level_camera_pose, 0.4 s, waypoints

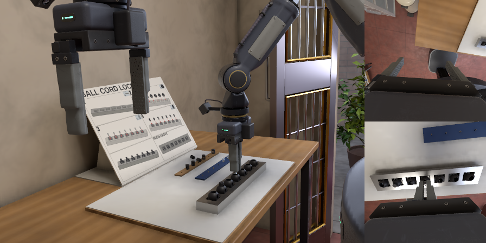R 121 301 866, 0 100 0, 52 0 85, 6. L -86 72 418, 0 100 0, 45 0 89, 110. Camera 369, -1 20 98, 100 5 0
R530575467500600500552500585006 L478518354500600500545500589110

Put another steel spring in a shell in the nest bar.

R530578467500600500552500585019
